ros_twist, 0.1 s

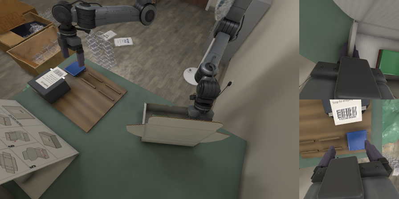R 280 -505 942, 24 -11 -97, -44 -90 -1, 94. L 548 110 863, 53 1 -85, 2 -100 0, 13. Base. Camera 770 -116 1457, -52 2 -85, -10 99 8

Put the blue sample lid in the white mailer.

right_twist: {linear: {x: -0.051, y: -0.087, z: -0.047}, angular: {x: -0.07, y: -0.04, z: -0.04}}
right_gripper: {position: 0.094}
left_twist: {linear: {x: 0.000, y: 0.000, z: 0.000}, angular: {x: 0.00, y: 0.00, z: 0.00}}
left_gripper: {position: 0.004}
cmd_vel: {linear: {x: 0.000, y: 0.000}, angular: {z: 0.00}}
